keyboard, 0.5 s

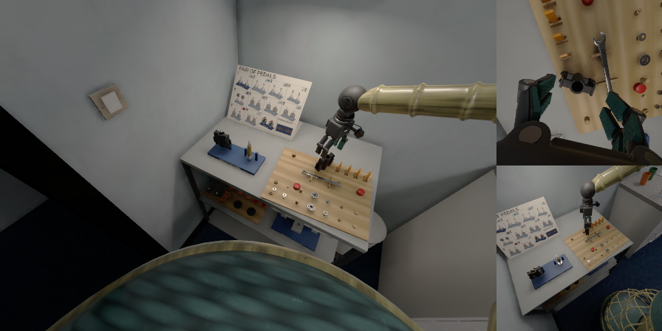R 345 553 559, 0 100 -1, -86 0 -51, 86. Camera 683, 0 76 65, 100 0 0

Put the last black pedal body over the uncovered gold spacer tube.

> d4 f17 s1
